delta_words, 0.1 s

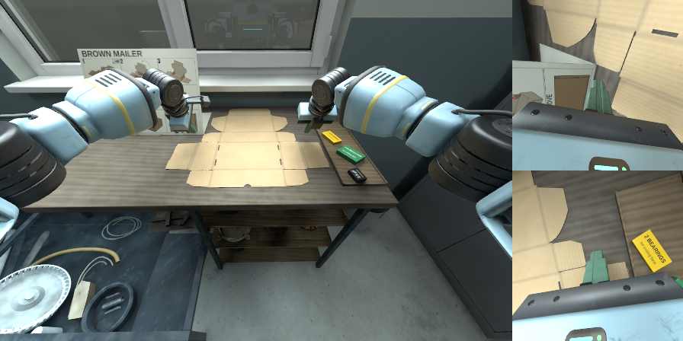R 188 338 554, 0 87 49, 100 1 -1, 0. L -235 339 555, -1 87 49, 0 49 -87, 0. Base. Head 0 45. Camera 1148, 0 71 71, 100 0 0

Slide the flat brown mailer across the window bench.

R left 2 down 24 away 5 tipaway 0 open 1 L right 1 down 24 near 5
